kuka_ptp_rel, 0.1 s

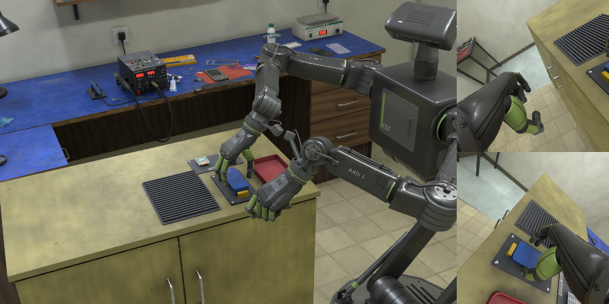R joints 106 30 -103 95 -112 69 -108, 572 -93 48, 0 1 -100, 100 -1 0, 58, tips 15 11 124, 24 83 126, 7 83 125, -10 40 66, -21 39 59. L joints 84 39 -71 96 63 -75 59, 580 125 58, -1 -21 -98, -100 1 1, 29, tips 17 -17 107, 16 -77 107, 6 -44 74, -10 -40 67, -22 -39 60. Torso joints 355. Base. Camera 1102 1204 918, -32 -81 -49, -92 39 -5

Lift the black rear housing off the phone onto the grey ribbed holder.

R: PTP_REL {A1 -0.41, A2 -0.03, A3 -0.22, A4 0.13, A5 -0.53, A6 -0.27, A7 0.40}
R: GRIP(57.6)
L: GRIP(28.6)
